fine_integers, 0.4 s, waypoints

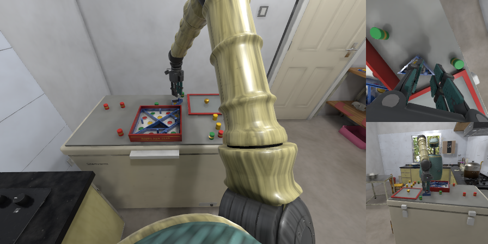R 762 -599 938, 0 1 -100, 3 -100 0, 28. Base. Head -43 40. Camera 113 -58 1386, 57 -52 -64, -68 -74 0
76250,-59901,93796,-31363,-409,-48,2798,0,0,0,-7424,6965

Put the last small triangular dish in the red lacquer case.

76144,-60054,90543,-31450,-407,-27,2798,-3,0,-5,-7422,6965
